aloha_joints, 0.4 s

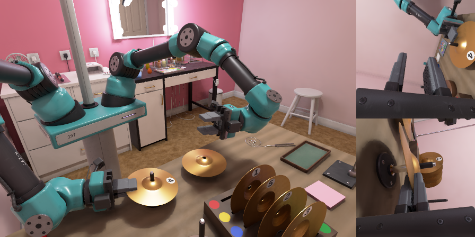R joints 18 57 98 94 66 -74, 633 -156 62, 50 87 -5, 3 4 100, 1. L joints 2 65 57 67 101 -31, 695 67 193, -34 -93 10, -3 -10 -99, 30. Camera 1029 -353 471, -65 62 -44, 69 72 -2
[0.039, 1.136, 1.002, 1.161, 1.770, -0.541, 0.32, 0.313, 0.997, 1.709, 1.635, 1.149, -1.285, 0.01]

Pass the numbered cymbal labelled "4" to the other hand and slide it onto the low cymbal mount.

[0.039, 1.136, 1.002, 1.161, 1.770, -0.541, 0.32, 0.313, 0.997, 1.709, 1.635, 1.149, -1.285, 0.39]
